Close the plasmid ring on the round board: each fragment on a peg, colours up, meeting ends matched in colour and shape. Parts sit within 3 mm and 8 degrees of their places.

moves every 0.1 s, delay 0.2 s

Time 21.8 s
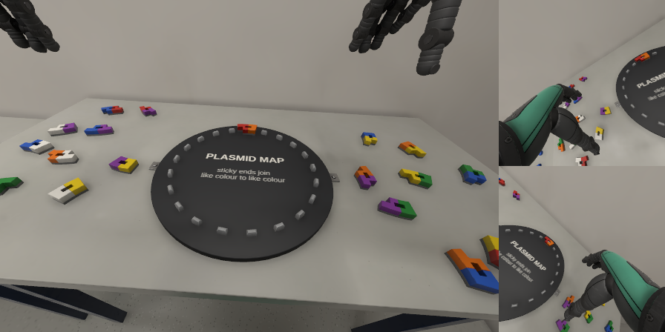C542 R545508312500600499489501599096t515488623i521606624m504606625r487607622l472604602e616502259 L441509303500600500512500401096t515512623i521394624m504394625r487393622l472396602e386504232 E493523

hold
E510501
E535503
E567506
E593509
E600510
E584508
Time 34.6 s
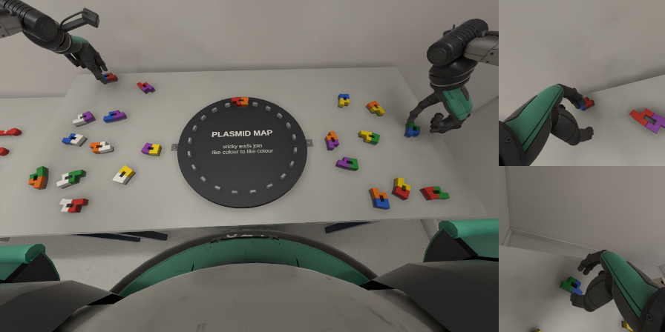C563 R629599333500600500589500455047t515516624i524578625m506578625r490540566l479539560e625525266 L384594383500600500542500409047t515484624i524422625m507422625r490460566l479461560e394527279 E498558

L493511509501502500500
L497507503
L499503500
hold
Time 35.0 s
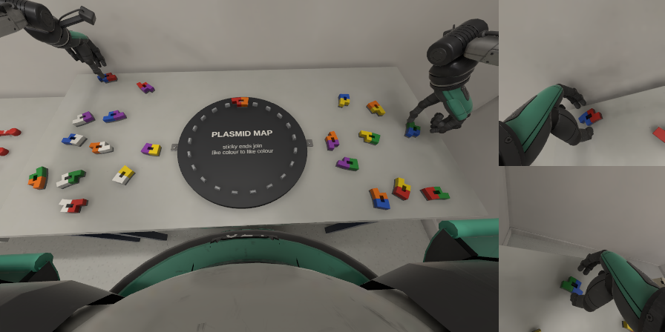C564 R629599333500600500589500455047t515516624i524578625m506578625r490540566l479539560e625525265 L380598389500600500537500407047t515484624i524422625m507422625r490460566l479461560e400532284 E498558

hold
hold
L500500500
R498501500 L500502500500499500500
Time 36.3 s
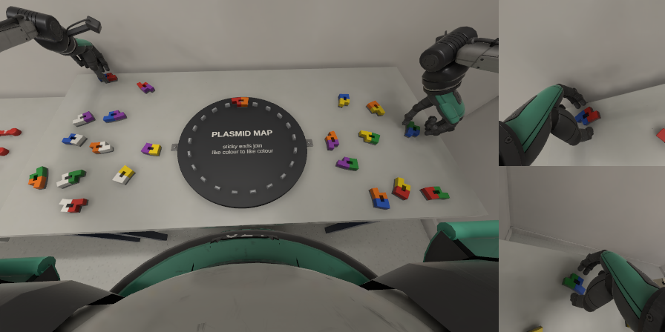C564 R627602333500600500590500456047t515516624i524578625m506578625r490540566l479539560e625526267 L379603389500600500539500408047t515484624i524422625m507422625r490460566l479461560e402534285 E498558

R500505499t500501500 L500506500t500498500i500502500m500502500r499500500
R500505499t500507500i500497500m500497500r500500499l500500499 L500505500t500495500i500502500m500502500
R500505500t500502500i500498500m500498500 L500505500t500502500
R500505500t500505500i500497500m500498500 L500505500
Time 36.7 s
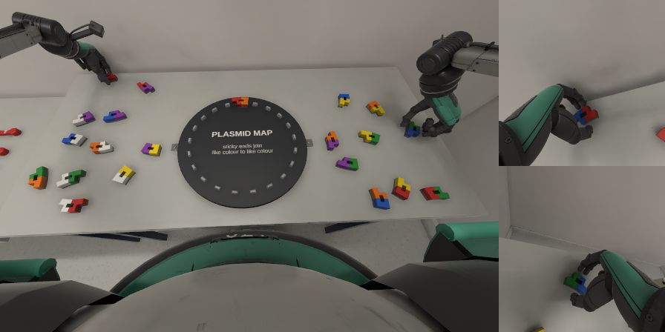C564 R627605333500600500590500456047t515516624i524578625m506578625r490540566l479539560e625527267 L379605389500600500539500408041t515480624i524424625m506424625r490460566l479461559e402535286 E498558

R500504500t501511498i499493499m500494499r500500498l501501498e499497502 L500505500r501500500
R500498500t500498500i500499500m500500501r500500501l501500500e500500500 L500500500i500499500
Rr500500501l500500501
R500498500m500503501 Lt500502500
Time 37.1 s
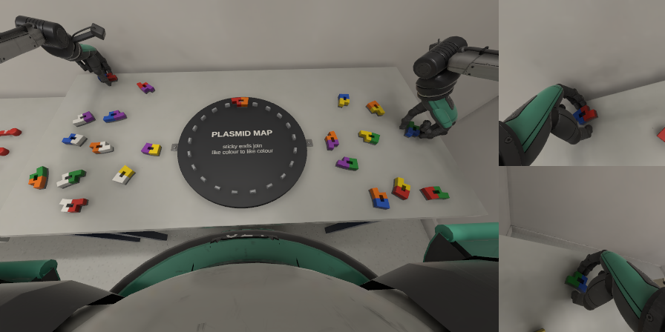C563 R627606333500600500590500456033t516525623i523573625m506573624r490540565l479539558e624526268 L379606390500600500539500408041t515480624i524425625m507424625r490460566l478461559e403536286 E498558

L500500499t500501500
hold
hold
R500501500
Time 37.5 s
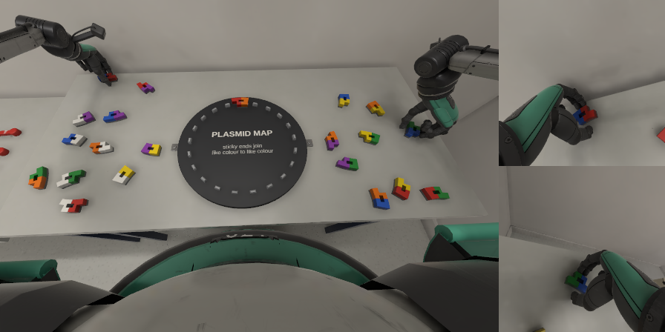C564 R627606333500600500590500456042t515518624i524575625m506576626r490540566l478539560e624527267 L379606389500600500539500408043t515482624i524424625m507424625r491460566l479461559e403536286 E498558

R500503500
R500505500 Li500501500
R500506500i500501500
R500499500
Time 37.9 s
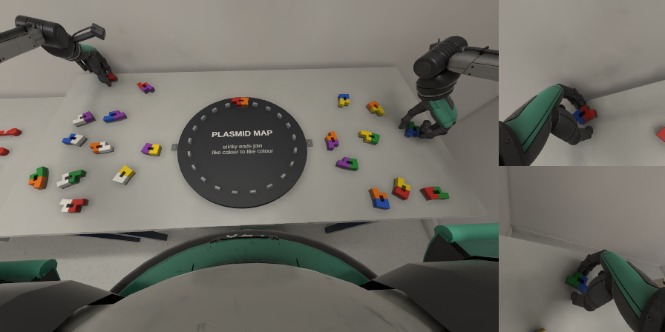C563 R628606333500600500590500456042t515518624i524575625m506575625r490540566l478539560e624527268 L379606389500600500539500408043t515482624i524424625m507424625r491460566l479461559e403536286 E498558

R500499500
hold
Li500499500
hold
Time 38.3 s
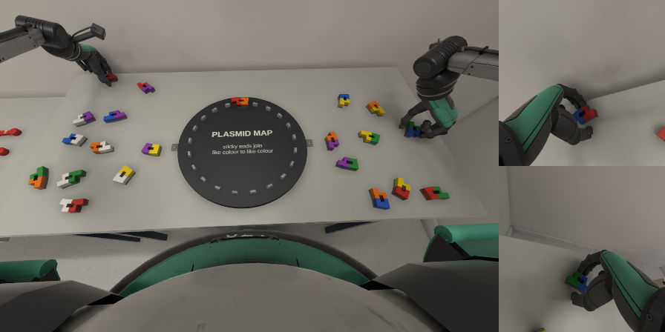C564 R627606333500600500590500456043t515518624i524575625m506575625r490540566l478539560e624527268 L379606389500600500539500408043t515482624i524425625m507424625r491460566l479461559e403536286 E498558

hold
R500499499t500503500i500497500m500496500 L500498499t500497500i500503500m500503500
R500498499t500508501i500492501m500491500 Lt500491500i500509500m500508500
Rt500511501i500489501m500488500 L500498499t500489500i500512500m500511500
Rt500511500i500488500m500488500 Lt500489500i500512500m500511500
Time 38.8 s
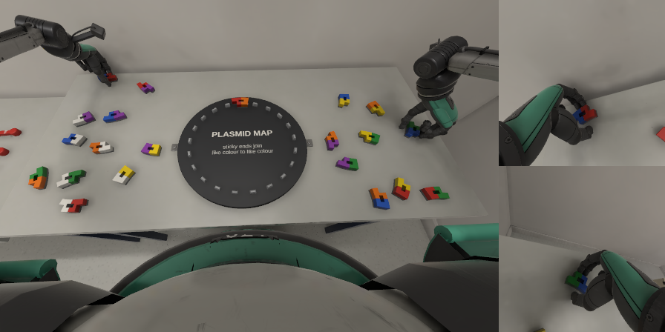C564 R627606332500600500590500456037t515520624i524573625m506572625r490540566l478539560e625527267 L379606389500600500539500408038t515480624i524427625m507427625r491460566l479461559e402535285 E498558

Rt500505500i500493500m500494500 Lt500494500i500505500m500504500
Rt500506498i499497498m500498498 Lt501496499i499501499m500501499
Rt501516495i499494497m499495496r500500497l501500498 Lt501486496i499504498m499504498r500500497l500500498
Rt502525492i498490496m499491495 Lt502479493i498509497m499508496
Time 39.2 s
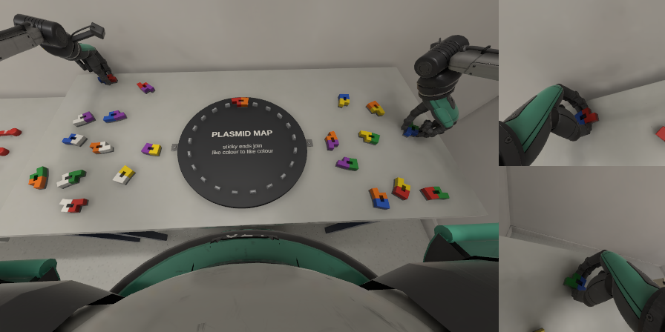C563 R627606333500600500590500456027t515524625i524565626m507565626r490540566l478539560e625527267 L379605389500600500539500408027t515475625i524434626m507433626r491460566l479461559e402535285 E498558

Ri499489497m499490496r500500497l501501497 Lt502478493i499511497m499510496l501500497
Rt503523493i498488497m500489496r500500497l501500497 Lt502478493i498513496m500512496r499500497
Rr500500497 Li499514496l501499498
Rr500500497l500500498 Lr500500497l501499498
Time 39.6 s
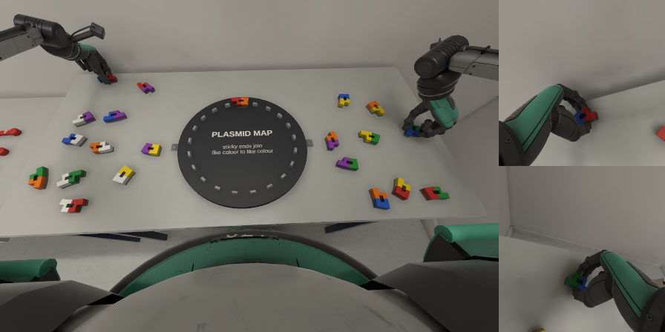C564 R627606333500600500590500456025t515526624i524566625m506566625r490540563l479540557e625527267 L379605389500600500539500408025t515473624i524433625m506433625r490460563l479461556e402535285 E498558

Rr500500497l500500498 Lr500500497l500500498
Li498512497l500500498
Rr500501497l500501498 L500497500r500499497l500500498
L500488500
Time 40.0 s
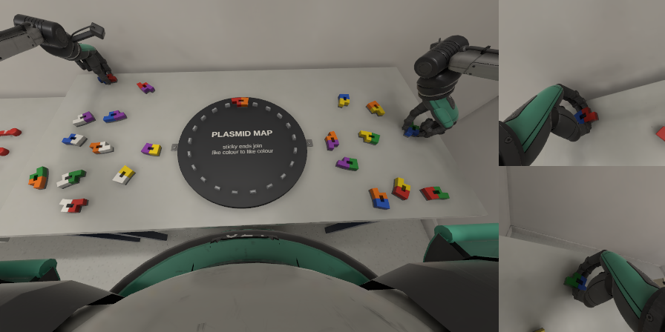C564 R627606333500600500590500456025t515526624i524566626m506566625r491540559l479539554e625527267 L379605389500600500539500408025t515473624i524434625m507433625r490460559l479460554e402535285 E498558

L501477499r500499498l500499498
Rr499501499l500501498 L511472496
L525474491
L544476486m499511496r499499499l500499499
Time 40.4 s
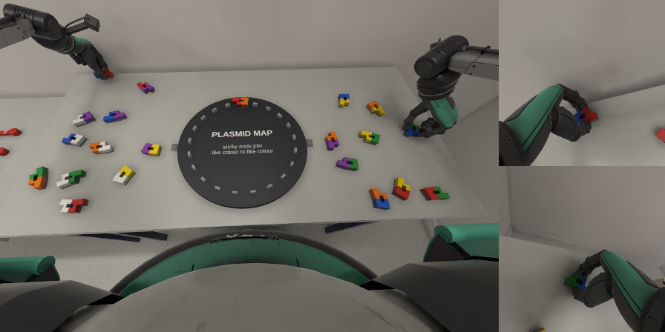C564 R627606333500600500590500456025t515526624i524566626m506566625r490541557l479541552e625527267 L381598389500600500539500408025t515473624i524434626m507433625r490459557l478459552e399531283 E498558

Rr500501499l500501499 L559478481e485479485
L568486479e491483489
L570495478499501500500e497489495
L571499479e503494503
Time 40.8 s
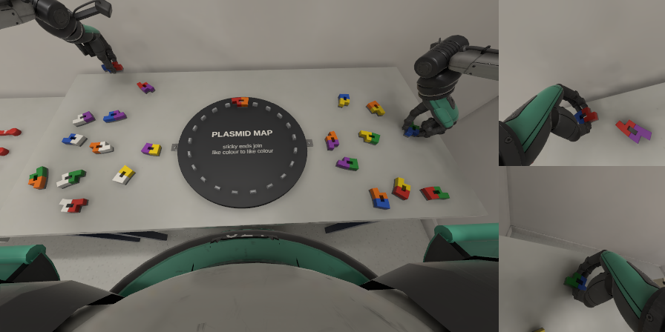C564 R627606333500600500590500456025t515526624i524566626m506566625r490542556l478542551e625527267 L402589382499600501539501408025t515473624i524434626m507433625r490458556l478458551e393523277 E498558

L571501479499501499500e506495506
L570500479e511496512
R500499500 L569500478e515495515
L570500478499501500500e520496519
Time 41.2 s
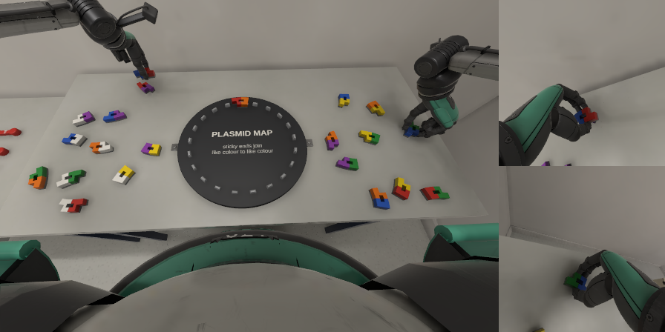C564 R627606332500600500590500456025t515526624i524566626m506566625r490542556l478542551e625527267 L431589373500600501538501408025t515473624i524434626m507433625r490458556l478458551e395521279 E498558

L570500478e524496521
L569501479e528498523
L568501479e533498524
L566504480e535502523
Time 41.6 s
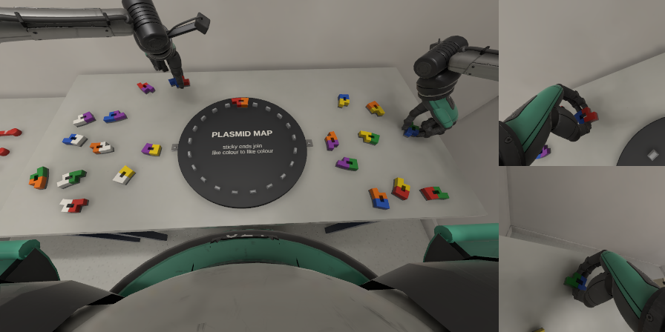C563 R627606333500600500590500456025t515526624i524566626m506566625r490542556l478542551e625527267 L460589364500600500538500407025t515473624i524434626m507433625r490458556l478458551e404520287 E498558

L560507481500501500500e536504521
L545512485e530506516
L529513491
L513511497
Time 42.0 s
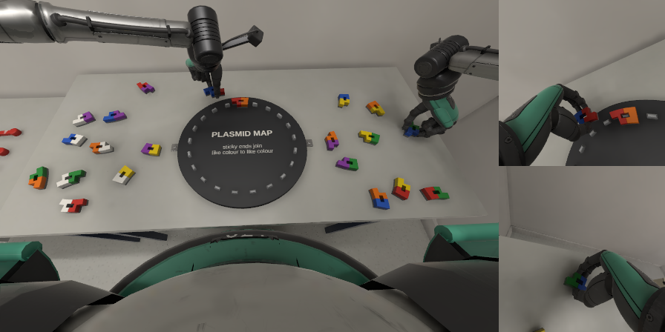C564 R627606332500600500590500456025t515526624i524566626m506566625r490542556l478542551e624527267 L484592356500600500537500407025t515473624i524434626m507433625r490458556l478458551e418520296 E498558

L503508499
L499506500
L499504500
L500502500
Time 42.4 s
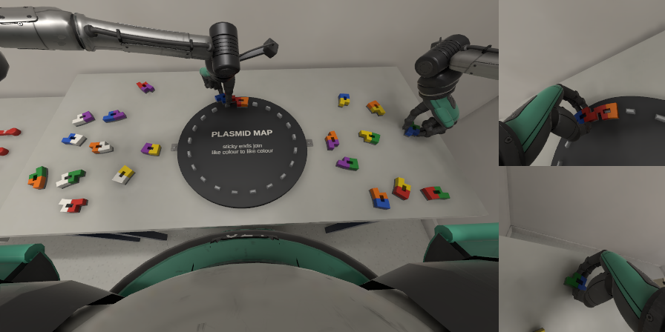C564 R627605332500600500590500456025t515526624i524566626m506566625r490542556l478542551e625527267 L487596355500600500537500407025t515473624i524434626m507433625r490458556l478458551e421523297 E498558

hold
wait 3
L500500500
L502500500
L502502501
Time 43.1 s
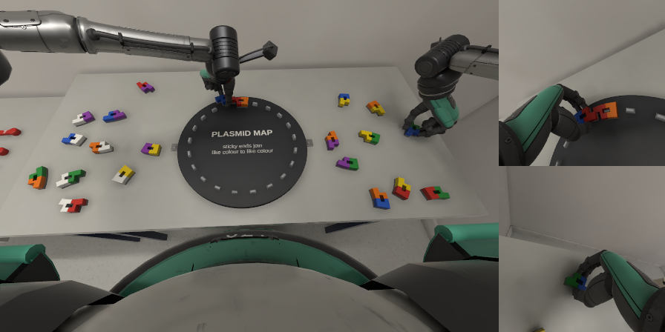C564 R627605332500600500590500456025t515526624i524566626m506566625r490542556l478542551e625527267 L487597355500600500537500407025t515473624i524434626m507433625r490458556l478458551e421523297 E498558

L501503501
L500505500
L500505499
L500506500
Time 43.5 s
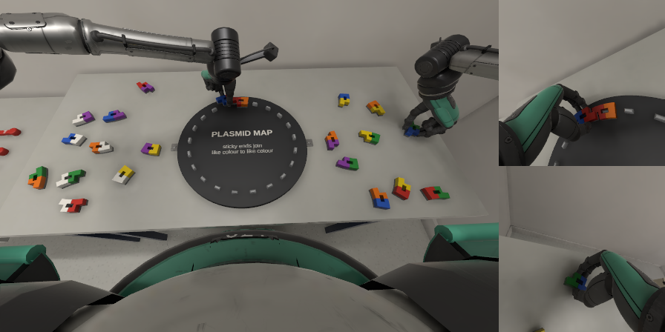C564 R627605332500600500590500456025t515526624i524566626m506566625r490542556l478542551e625527267 L488598356500600500537500407025t515473624i524434626m507433625r490458556l478458551e422524298 E498558

L500506500
L500506500
L500506500
L500505500
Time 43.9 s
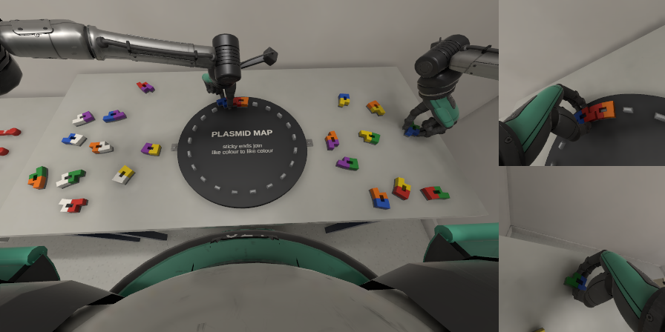C564 R627605332500600500590500456025t515526624i524566626m506566625r490542556l478542551e625527267 L488601356500600500537500407025t515473624i524434626m507433625r490458556l478458551e422525298 E498558

L500505500
L500504500
hold
hold
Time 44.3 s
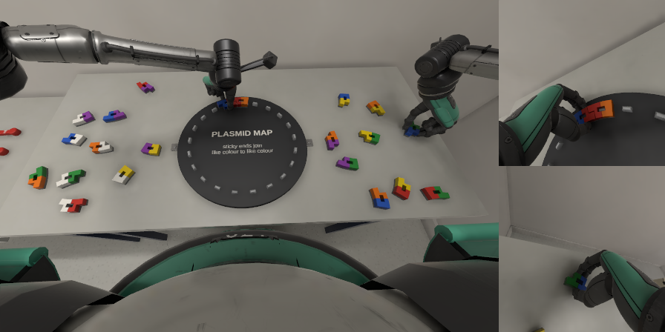C563 R627605333500600500590500456025t515526624i524566626m506566625r490542556l478542551e625527267 L488602356500600500537500407025t515473624i524434626m507433625r490458556l478458551e423526298 E498558

hold
L500501500t501489497i499506498m500506498
L500500500t501500500i500500501m500500501
L500499500t500501500i500499500m500499500
Lt500501500i500498500m500498500
Lt500501499i500498499m500498499
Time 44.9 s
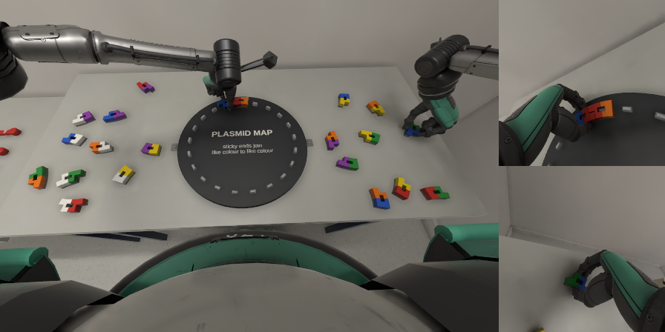C564 R627605332500600500590500456025t515526624i524566626m506566625r490542556l478542551e625527267 L488602356500600500537500407028t515476624i524433626m507432626r490458556l478458551e423526298 E498558

Lt500502500i500497500m500497500
Lt500506500i500493500m500494500r500500503l500501503
Lt500505500m500495500r500501504
Lt500503500r501503505l501502506
Rt504523493r500501500 Lr500501506l500501503
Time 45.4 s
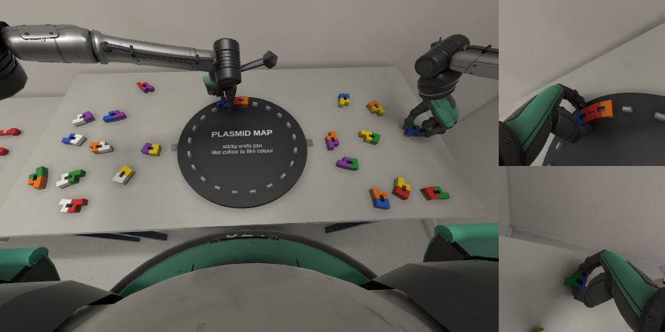C564 R627605332500600500590500456025t515526624i524566626m506566625r490542556l478542551e625527267 L488602356500600500537500407039t515480624i524427626m507427625r490458558l478459553e423526298 E498558

Ll500500503
R500498500 L500498500t500502500i500498499m500497500r500499503l500500502
R500488500 L500491500t500504500i500497499m500496500r500500502e501492500
R498477500500499499500 L499482499i500497500r500500502
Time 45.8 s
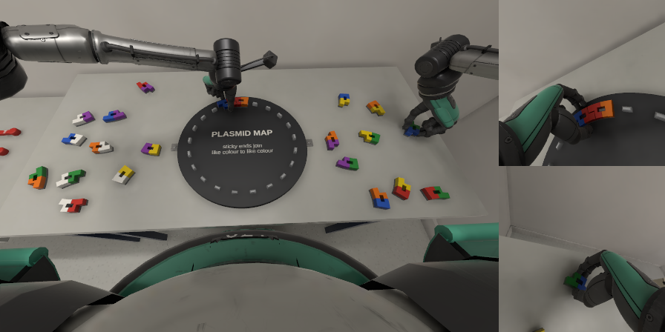C564 R627605332500600500590500456025t516526624i523566626m506565625r490543556l478542551e625527267 L488602356500600500537500407041t515481624i524425626m507425625r490459564l478460557e423526298 E498558

R487472501500494499500 L493475494500506500500l501500501
R472473502500486500500 L483475488500515500500r500500501
R451474505500476500500 L470479482500526500500
R434477507500467499500 L460486475499535500500l500501501
